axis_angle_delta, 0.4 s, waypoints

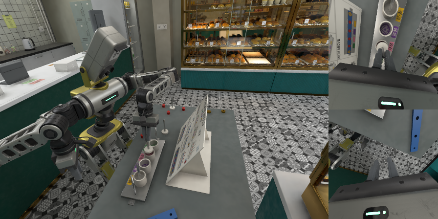R 294 -360 1043, 0 0 -100, 78 -62 0, 23. L 379 -59 1006, 6 -19 -98, -96 -29 0, 9. Base. Camera 783 -521 1529, -46 72 -52, 86 51 -6

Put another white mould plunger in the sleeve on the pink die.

left position: 0.1 0.0 -1.5; gripper: 0.0
base: 0.0 0.0 0.0
